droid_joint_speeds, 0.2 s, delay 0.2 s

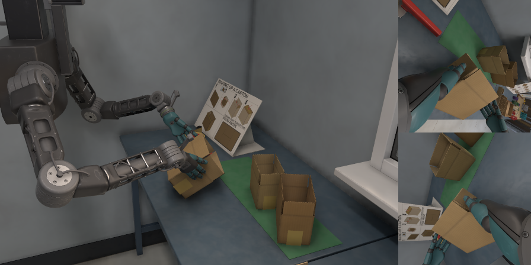R joints 20 55 -36 105 95 -44 89, 520 -148 1006, 4 100 -6, 55 -7 -83, 31, tips 55 104 74, 27 144 96, 5 156 99, -18 145 97. L joints 14 19 -23 104 60 -64 98, 519 4 1004, 0 -100 -6, -55 -5 83, 31, tips 56 -104 74, 26 -144 96, 5 -157 97, -17 -147 96. Torso joints 429. Base. Camera 358 -1394 1652, 15 90 -41, 99 -16 1

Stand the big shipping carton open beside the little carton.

[-0.33, -0.24, 0.28, -0.06, 0.32, 0.19, -1.11, 0.84, 0.000, 0.000, 0.000, 0.000, 0.000, 0.000, 0.000, -0.006, 0.006, 0.000, 0.000, 0.000, -0.24, 0.06, 0.13, -0.02, 0.42, 0.46, -1.02, 0.83, 0.000, 0.000, 0.000, 0.004, 0.001, 0.006, -0.001, 0.009, 0.008, 0.000, 0.000, 0.000, 0.001, 0.000, 0.000, 0.00]
